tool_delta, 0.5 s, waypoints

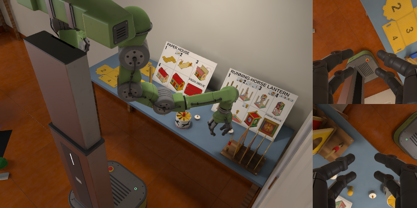R 362 986 877, 0 100 0, -100 0 -9, 32, tips 18 -24 147, 18 24 147, -18 24 147, -18 -24 147. L -458 878 1456, 0 100 0, 95 0 32, 39, tips 18 28 146, 18 -27 147, -18 -27 147, -18 27 147. Base. Camera 1160, 3 68 74, 100 -4 0

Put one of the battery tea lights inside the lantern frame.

R499499500500500500499t500500501i500500500m500500500r500500500 L501501501500500500501t500500500i500500500m500500500r500500500 B616521500
